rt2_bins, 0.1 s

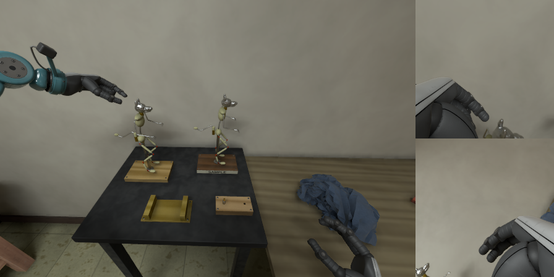R 395 -160 1026, 51 82 25, 84 -54 8, 54, tips 15 13 125, 22 82 126, 4 82 126. L 533 451 1229, 39 -71 -58, -88 -47 -1, 28, tips 16 -17 125, 16 -77 126, 6 -44 73. Base. Head 18 33. Camera 150 28 1392, 80 26 -54, 31 -95 0

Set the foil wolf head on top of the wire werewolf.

0 128 128 128 128 128 128 110 128 128 128 128 128 128 128 128 128 117 134 130 128 128 128 179 128 128 128 128 128 128 128 128 128 128 128 128 128 128
